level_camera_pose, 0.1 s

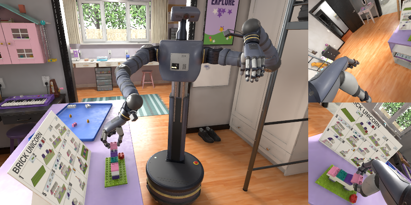R -182 479 700, 0 100 1, -97 0 -23, 26, tips 16 28 124, 24 69 125, 7 68 125, -10 43 55, -22 42 51. L 393 172 765, 0 100 0, 20 0 98, 96, tips 15 12 123, 21 -106 124, 4 -106 125, -13 -107 122, -28 -104 102. Base. Camera 614, 0 36 93, 100 0 0
R454620425500600501403500477026t500500500i500500500m500500500r500500500l500500500 L598543441500600500520500598096t500500500i500500500m500500500r500500500l500500500 B500500500

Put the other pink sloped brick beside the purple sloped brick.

R454621425500600500403500477011t502524492i499488497m499487495
